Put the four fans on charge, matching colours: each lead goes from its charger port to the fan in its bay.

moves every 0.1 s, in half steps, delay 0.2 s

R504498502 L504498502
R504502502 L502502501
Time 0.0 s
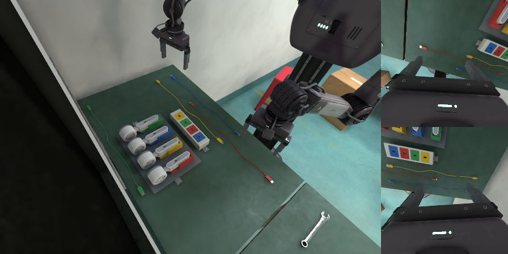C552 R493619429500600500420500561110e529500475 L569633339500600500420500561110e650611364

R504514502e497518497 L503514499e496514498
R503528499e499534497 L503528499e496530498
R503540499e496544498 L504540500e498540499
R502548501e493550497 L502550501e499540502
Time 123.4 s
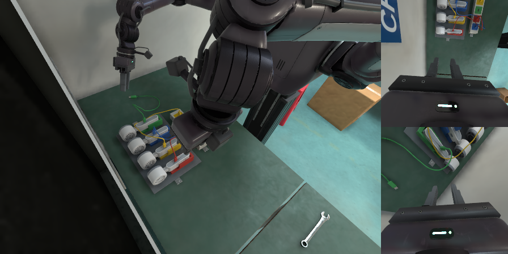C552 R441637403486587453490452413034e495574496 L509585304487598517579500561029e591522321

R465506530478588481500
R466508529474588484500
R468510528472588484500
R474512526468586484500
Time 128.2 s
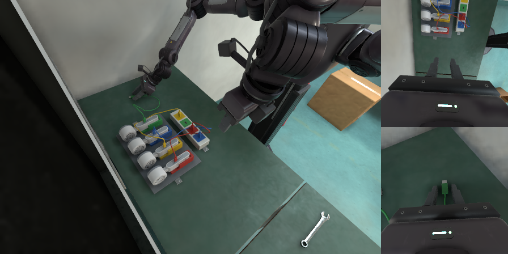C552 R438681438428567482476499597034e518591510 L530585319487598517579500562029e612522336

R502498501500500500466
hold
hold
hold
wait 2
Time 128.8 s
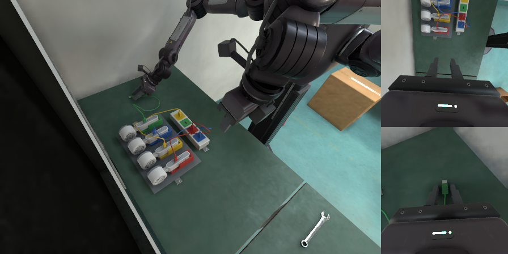C552 R438681438428567482476500597022e518591510 L530585319487598517579500562029e612522337

hold
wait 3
R503484499
R504468500
R505444498510490502500
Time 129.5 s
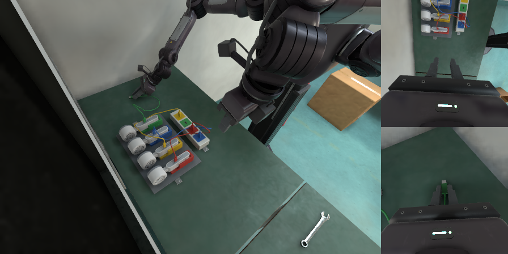C552 R438680438428567482476499597015e518591510 L530585319487598517579500562029e612522336

R509426495522476505500
R522430485538458508500
R537446475552442512500
R552464466557434514500
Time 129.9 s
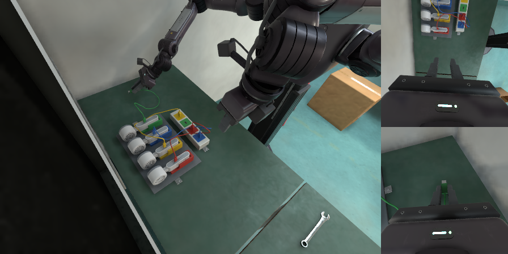C552 R439668437429567481464487592015e519586514 L530585319487598517579500562029e612522336

R564476458559432515500e495488496
R568482455560432518500e491490492
R568482455559430519500
R569482456559428519500
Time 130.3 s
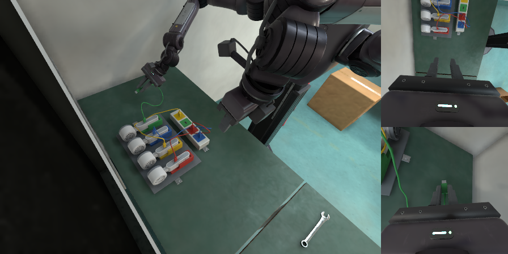C552 R451661429432569476430449550015e520581516 L530585319487598517579500562029e612522337

R569480456558428521500
R568480455558428523500
R567482457556428522500
R568482455555428524500
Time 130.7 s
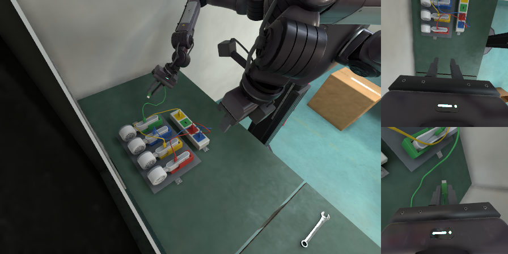C552 R466657419436571471431430481015e518580514 L530585319487598517579500562029e612522337

R569482456554428526500
R569480456553426528500
R569482456552426527500e476494459
R568482455551426529500
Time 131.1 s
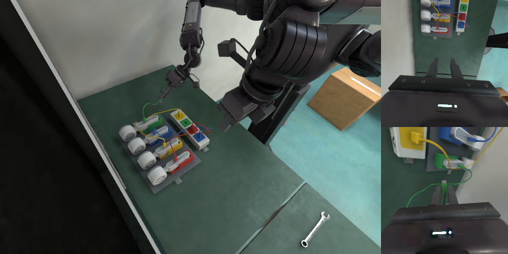C552 R481653410440572466472441425015e515580510 L530585319487598517579500562029e612522337

R567484457550428531500
R566498459548430530500
R561514461543434527500
R555530463531452520500
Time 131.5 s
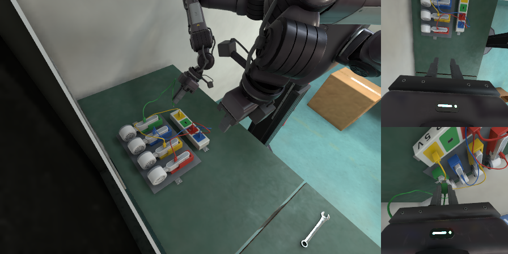C552 R495650400444573461531475408015e510580501 L530585319487598517579500562029e612522337

R550540470519470512500
R537536479508486506500
R523524488501496503500
R513510495
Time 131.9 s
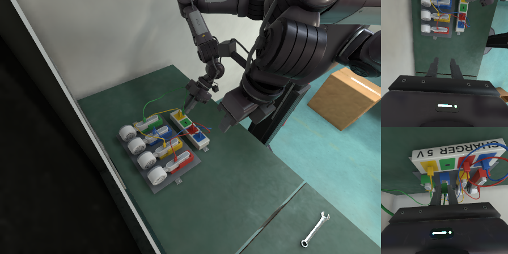C552 R506657393447574459561499421015e507583489 L530585319487598517579500562029e612522337

hold
hold
hold
hold
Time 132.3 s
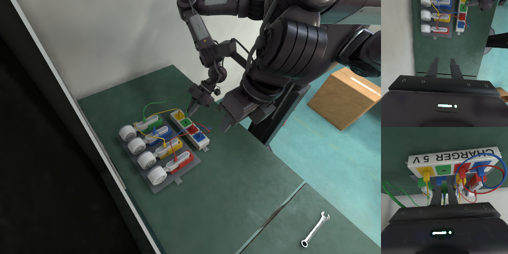C552 R509660392447574458561500421015e506585486 L530585319487598517579500562029e612522337

R500498500
hold
R500500500
hold
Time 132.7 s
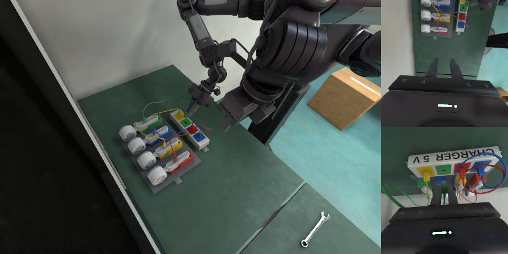C552 R508660392447574458561500421015e506585486 L530585319487598517579500562029e612522337

R502498501
hold
R502498501
R504506502e498496495
R504514502
R504522500502500501500
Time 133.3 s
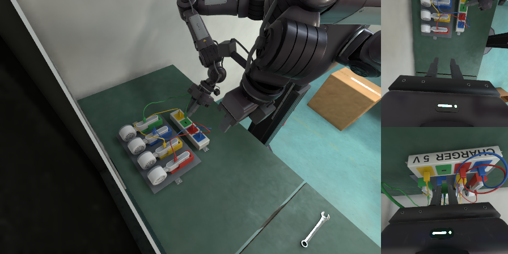C552 R508660392447574458561499421015e507585487 L530585319487598517579500562029e612522337

R507528499
R506526501
R504520502
R504516502
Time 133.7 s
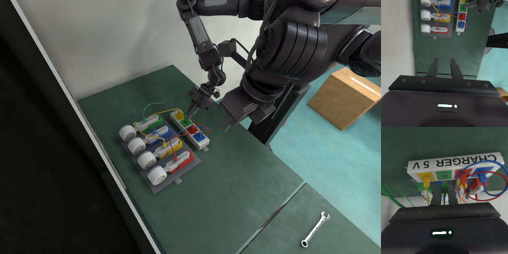C552 R509665392447574459561500421015e506585485 L530585319487598517579500562029e612522337

R502512501
R502514501
R502518501
R502520501
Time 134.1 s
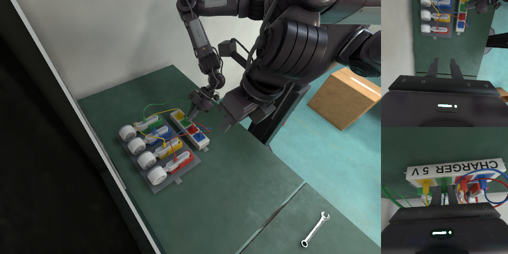C552 R509668392446574459561500421015e506586485 L530585319487598517579500562029e612522337

R502518501
hold
hold
R501510503
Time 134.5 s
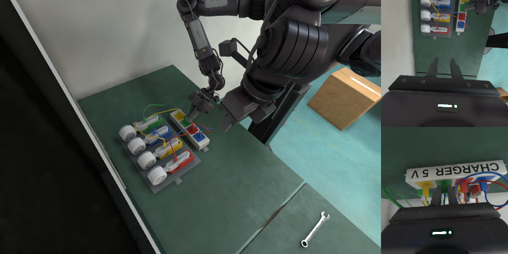C552 R509670392446573458561500421015e506586484 L530585319487598517579500562029e611522337

R501504503
R501502503
hold
hold
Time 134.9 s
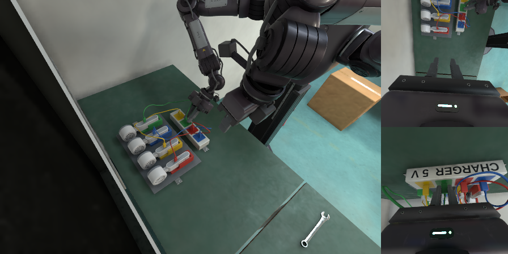C552 R509670392446573458561500421015e506586484 L530585319487598518579500562029e611523337

R502498501500500500500
hold
hold
hold
R502498501500500500514
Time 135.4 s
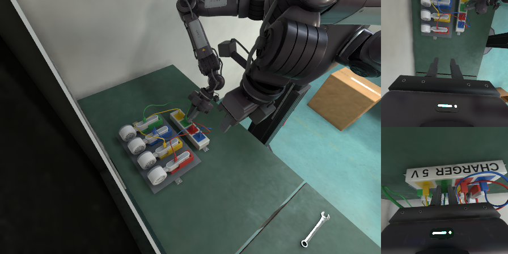C552 R509670392447574459561500421015e506586484 L530585319487598517579500562029e612522337

hold
hold
hold
hold
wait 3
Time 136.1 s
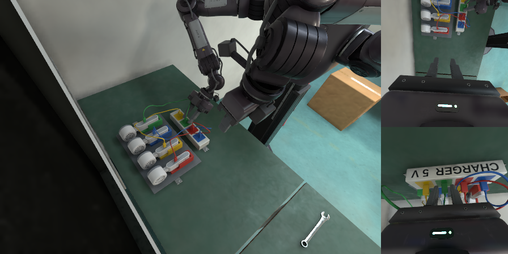C552 R509670392447574459561500421029e506586484 L530585319487598517579500562029e612522337

hold
hold
hold
R507494505
R511486509
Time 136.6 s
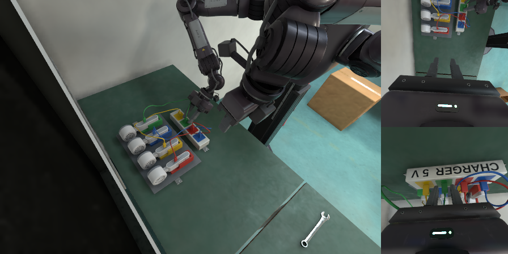C552 R509670392447574459561500421029e506586484 L530585319487598517579500562029e612522337

R520472513503500499500
R528458516504498495500
R520450513507498488500e499494488
R511446509512500483500e491476466
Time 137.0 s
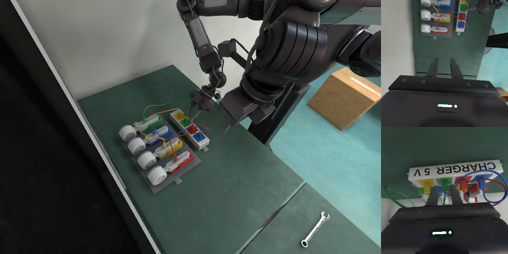C552 R511666394447574459561500421029e507586486 L530585319487598517579500562029e612522337

R502438501518502479500e482458455
R492422494526502470500e483422449
R483408488531500463500e488396449
R482402486531500463500e497392451
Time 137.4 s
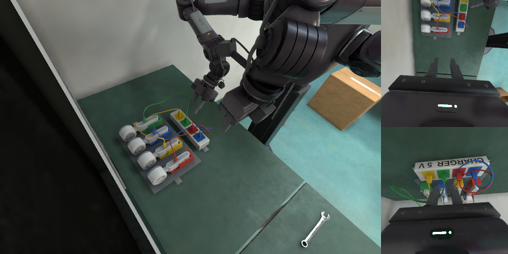C552 R514655395457583465562499422029e505582482 L530585319487598517579500562029e612522337

R486412487524500469500e506408457
R491438490516500479500e509430469
R496464494510500487500e508456477
Re504480486
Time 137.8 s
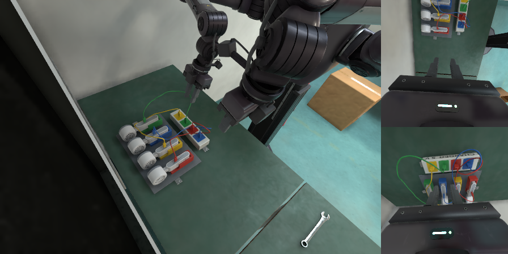C552 R510635393480597484562500421029e504560473 L530585319487598517579500562029e612522336

R502496501501500498500
hold
hold
hold
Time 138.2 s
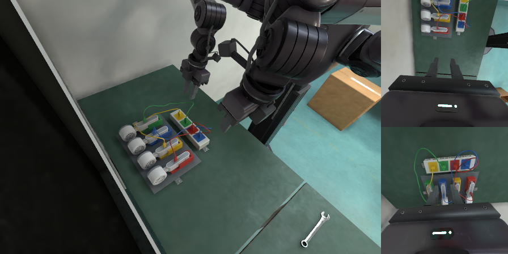C552 R509631392486598489562500422029e505554471 L530585319487598517579500562029e612522336

hold
hold
hold
hold
